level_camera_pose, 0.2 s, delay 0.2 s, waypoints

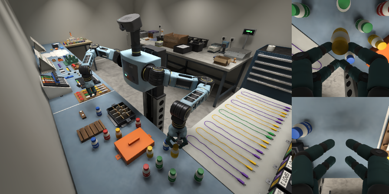R -473 620 944, 0 100 0, -62 0 79, 18, tips 19 -17 131, 19 17 131, -19 17 131, -19 -17 131. L 135 590 423, 0 100 0, -99 0 12, 23, tips 19 19 131, 19 -20 131, -19 -6 130, -19 5 130. Base. Camera 768, -2 57 82, 100 3 0
R382655486500600500438500579018t500500500i500500500m500500500r500500500 L534648356500600500401500512023t500500500i500500500m500500500r500500500 B500500500

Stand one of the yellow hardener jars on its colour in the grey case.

R382655486500600500438500578019m500501500 L500646361500600500401500512008t500489496i500518493m500514493r500486493
